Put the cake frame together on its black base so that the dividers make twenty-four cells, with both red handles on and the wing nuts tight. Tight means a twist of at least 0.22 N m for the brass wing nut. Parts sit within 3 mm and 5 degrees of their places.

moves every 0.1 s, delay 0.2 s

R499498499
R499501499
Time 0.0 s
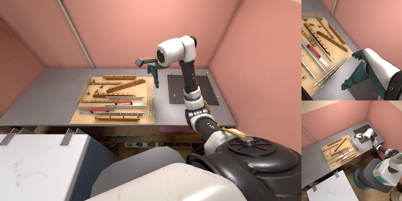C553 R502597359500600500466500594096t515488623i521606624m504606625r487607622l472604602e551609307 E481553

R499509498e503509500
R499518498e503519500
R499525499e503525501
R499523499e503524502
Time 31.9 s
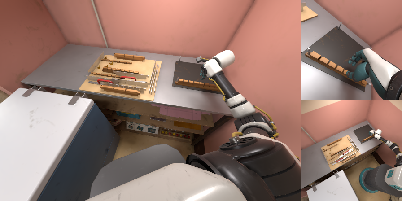C555 R586623388500600501523499597025t515527625i524567626m506566625r490540566l478539560e596597287 E481553

B514516542
B518521555
B521524563
B523527571
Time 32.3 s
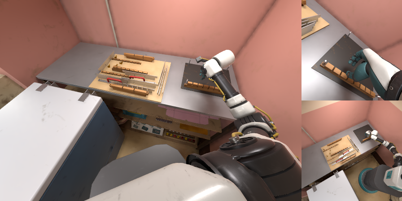C554 R585623389500600501523499597025t515527625i524567626m506566625r490540566l478539560e597597285 E481553

B524528574
B524529575
B523527571
B521525566
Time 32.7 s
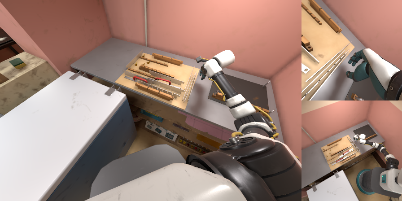C555 R586623388500600501523499597025t515527625i524567626m506566625r490540566l478539560e599597283 E481553

B518521557
B515517546
R501498498 B510512532
B505506518
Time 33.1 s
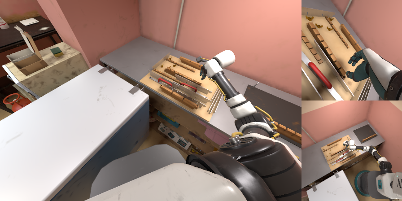C555 R587623388500600501523499597025t515527625i524567626m506566625r490540566l478539560e599596284 E481553

hold
hold
hold
hold
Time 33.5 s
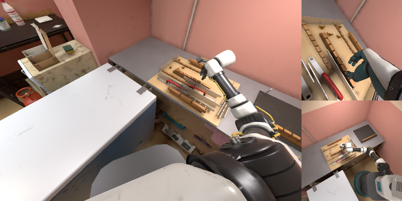C555 R587623388500600501523499597025t515527625i524567626m506566625r490540566l478539560e597596287 E481553

hold
hold
hold
hold
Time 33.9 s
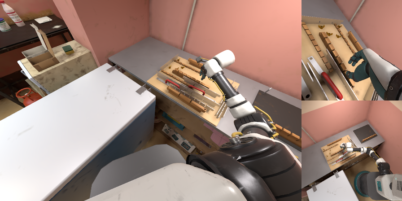C555 R586623389500600501523499597025t515527625i524567626m506566625r490540566l478539560e596597287 E481553

hold
R494498507497507501500
R487498516494514502500
R480499522493517503500
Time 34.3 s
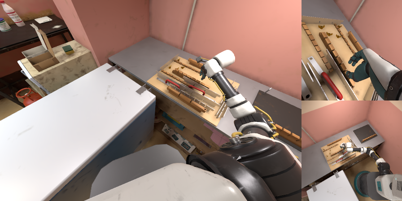C555 R586623389500600501523499597025t515527625i524567626m506566625r490540566l478539560e596597287 E481553

R481499522493517503500
R482499520493517503500
R483498519493517503500
R483499519493517503500
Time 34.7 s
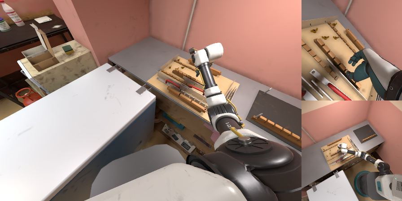C555 R580623397494599491545510589025t515527625i524567626m506566625r490540566l478539560e575603302 E481553

R484502518494516503500
R488513513496511502500
R493522506498506501500
R498518501499503501500
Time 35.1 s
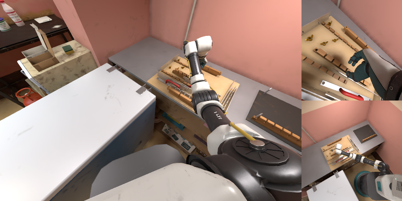C555 R573625405486598484563521575025t515527625i524567626m506566625r490540566l478539560e557596315 E481553

hold
R500498498
R499498498
hold
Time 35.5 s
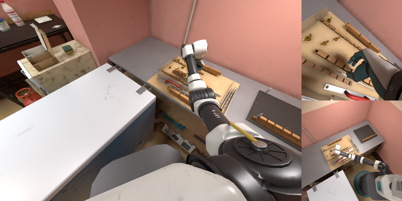C555 R572631406484597483566523572025t515527625i524567626m506566625r490540566l478539560e554594317 E481553

hold
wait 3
R502501498
R504505498
R503504498500500499500
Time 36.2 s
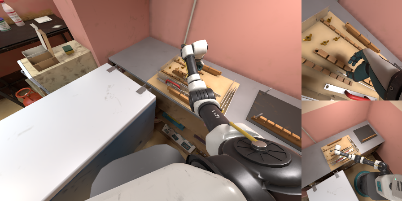C555 R572631406484597483566523572025t515527625i524567626m506566625r490540566l478539560e554594317 E481553

R500501498
R499501499
R499504499
R499506498
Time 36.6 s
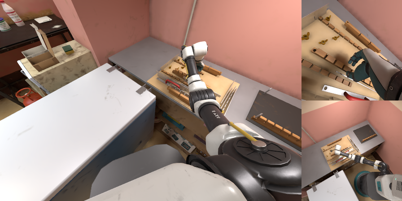C555 R573633406485597483566522572025t515527625i524567626m506566625r490540566l478539560e554595317 E481553

R499507498
R500507498
R500506499
R500503500
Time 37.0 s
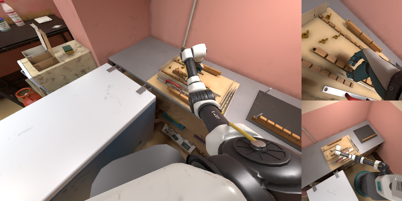C555 R573636406485597483566522572025t515527625i524567626m506566625r490540566l478539560e554596316 E481553

R501501500
R501500500
R501501500
hold
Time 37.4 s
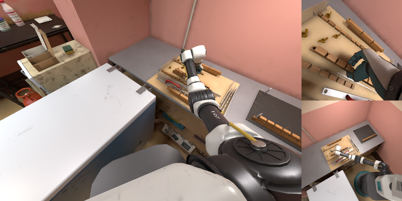C555 R574639406485597483566522572025t515527625i524567626m506566625r490540566l478539560e553595317 E481553

Rt500501500
hold
Ri500494500m500496501
hold
Ri500494500m500495500
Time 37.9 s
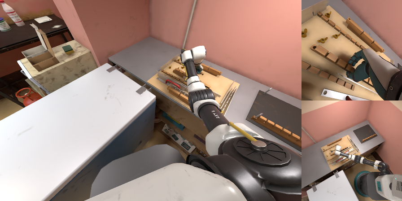C555 R574639407485597483566522572025t515527625i524566626m506566625r490540566l478539560e553595317 E481553

Ri500494500m501494500
Ri500494500m501494500
Ri500499500m500494500
Rt501508498i499496498m499497498
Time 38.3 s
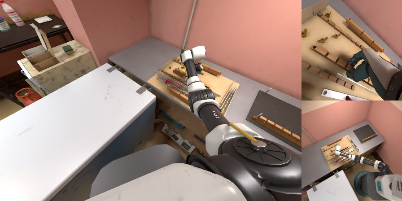C555 R574639407485597483566522572018t515527625i524560626m506560626r490540566l478539560e553595317 E481553

Rt502522493i498490496m499493495r500500498l501500498
Rt504533488i497485494m499487493r500500497
Rt504535486i497482493m499485492r500500497l501500497
Rt504533486i496482492m499484492r500500497
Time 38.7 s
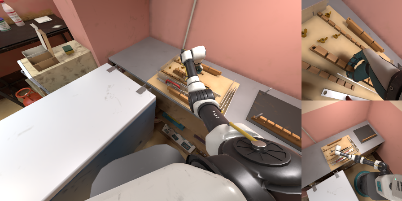C555 R574639407485597483566522572015t515528624i524557625m506557625r490540565l479539559e553595317 E481553

Rr500500497l501500498
Rr500500497l500500498
Ri498481492r500500497l500500498
hold
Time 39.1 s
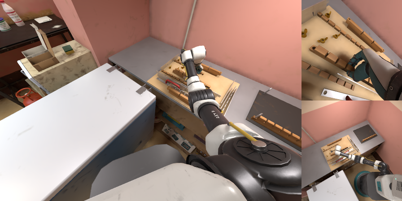C555 R574639407485598483566522572013t514530624i522557626m505557625r490540561l479539556e553595317 E481553

R500497498r500501497l500501498
R500492499
R499486499
R499480499501500500500t503532487m500483491r500501499l500501499
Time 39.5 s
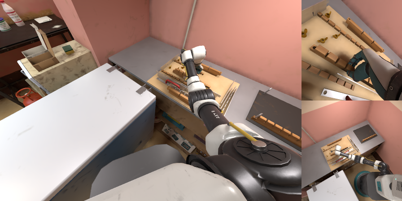C555 R574639407485597483566522572013t515531624i523558626m505558625r490540558l479540553e553595317 E481553

R499478498501500499500
R498477496505500496500
R495476494509500492500t504533486r499501499l500501499
R494477492511500489500
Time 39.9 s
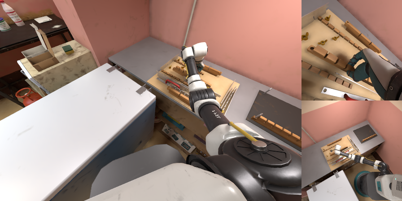C555 R574632407486598485566521572012t513530624i523556626m510557625r490542557l478541552e554596316 E481553

R493475492511500490500
R495468494507500493500t506533486i497484493r500501500
R497463497
R499472499
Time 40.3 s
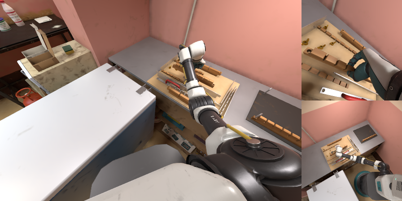C555 R573624405498600498568503574012t513530624i523556625m510557625r490542556l478542551e555602311 E481553

R500487499
Rt507533486m495482490
hold
R499497499
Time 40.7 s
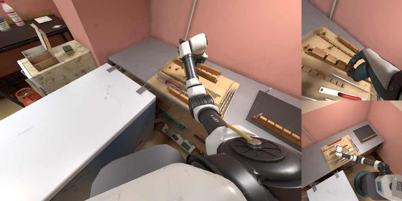C555 R572615405501600500568499574012t513530624i523556626m510557625r490543556l478542551e554600313 E481553

B501498497
Ri498482492m498484491 B502491487
B504481472
B507471457
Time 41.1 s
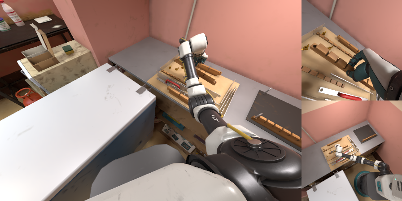C555 R572615405501600500568500574013t516530624i522557626m507557625r490543556l478542551e554600313 E481553

Ri496484493m495483490 B509463445
B509456436
B509452430
Rm500486492 B510450426
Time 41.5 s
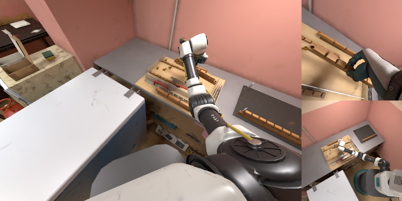C555 R573615405501600500568499574012t516530624i525556626m508557625r490543556l478542551e556600314 E481553

Rt503534485m501488493 B510450425
B509453429
B509457436
Rt501533486i496482492m500486493 B508463444
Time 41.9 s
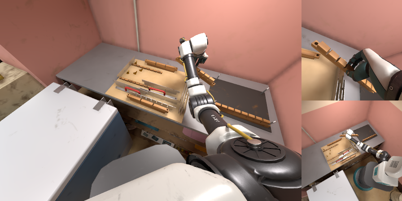C555 R573615404500600500568500574012t517530624i524557626m505556625r490543556l478542551e555600312 E481553

B506471456
B504481471
B503490485
hold
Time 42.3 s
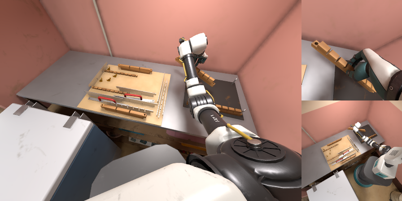C555 R572615404500600500568500574012t517530624i522558626m505556625r490543556l478542551e553600312 E481553

hold
Rt501532486i498481491
hold
hold
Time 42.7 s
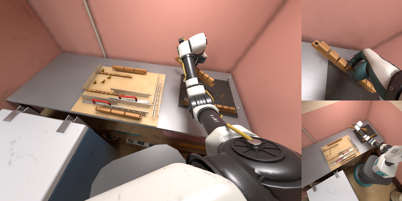C555 R572614404501600500568500574012t516530624i522558626m505556625r490543556l478542551e554600313 E481553

hold
Rt500532486
hold
hold
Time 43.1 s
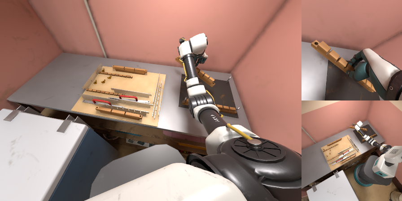C555 R572615405500600500568500574012t516530624i521558626m505556625r490543556l478542551e554600313 E481553

hold
R517498501499494500500
R534499504497487500500
R545499505496484499500
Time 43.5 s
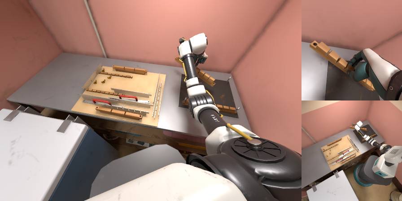C555 R572615405501600500568500574012t515530624i521557625m505557625r490543556l478542551e554600313 E481553

R544499505496484499500
R542499505497484499500t500532486
R540499504497484499500
R535503503497486499500
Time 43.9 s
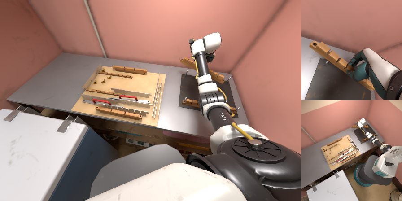C555 R590616407502600494549504587012t515530624i521557625m505557625r490543556l478542551e568593314 E481553

R528506502498489499500
R515505501
R505500499500498500500
hold
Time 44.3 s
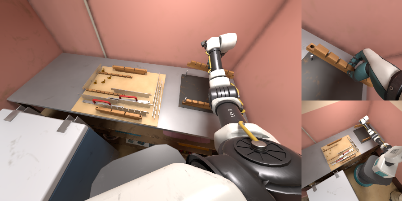C555 R603618409504599491534507594012t513531624i521557625m505558626r490543556l478542551e572587315 E481553

hold
R499497498
hold
hold
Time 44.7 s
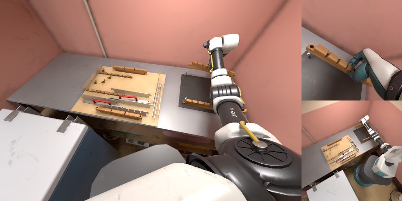C555 R604619409504599491532508594012t513531624i521557625m505558626r490543556l478542551e572586315 E481553

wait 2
R499494498
R499491498
R499489498
R499490498t502531487i499482493m500483491
R499490498
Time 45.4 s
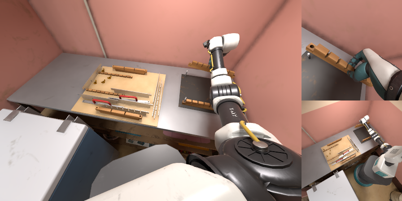C555 R604617409504600491532507594012t512531624i521557625m505558626r490543556l478542551e572585316 E481553

R500489498i498484493
R500489498i496487495
R499489498
R498490498t505532486i497487494
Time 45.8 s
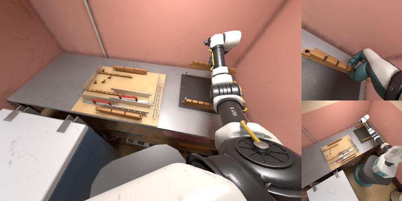C555 R604614409504599491532508594012t511530624i525555625m505558626r490543556l478542551e572585316 E481553

R499491498
R498494498501499498500
R497498498501499497500
R497501498501498497500t506532487m500482490
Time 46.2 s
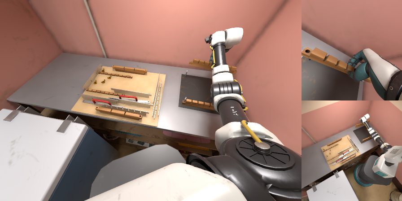C555 R604611409504599491532508594012t511530624i525555625m505558626r490543556l478542551e572583317 E481553

R497502499501498497500
R497501499501498497500
R497502498501499497500
R497501498501499497500
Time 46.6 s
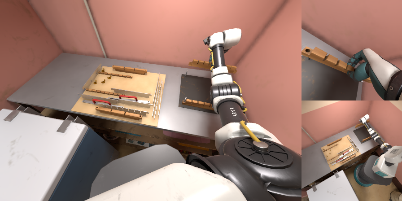C555 R604612410508599492530505595012t512530624i525555625m506558626r490543556l478542551e572586316 E481553

R497501498502498497500
R497501498502498497500t506532487i496486494
R498501498501498497500
hold
